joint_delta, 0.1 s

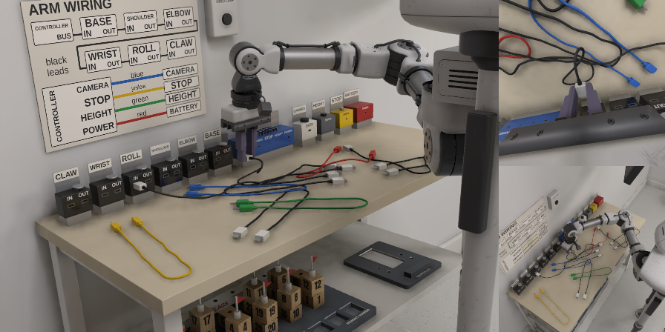R joints 46 103 -81 106 100 -93 62, 728 70 64, 10 -1 -100, 1 100 -1, 17. Torso joints 437. Base. Camera -255 920 460, 72 -63 -31, -67 -74 -6

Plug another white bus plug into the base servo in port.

R481495485511433544518483 B500500500
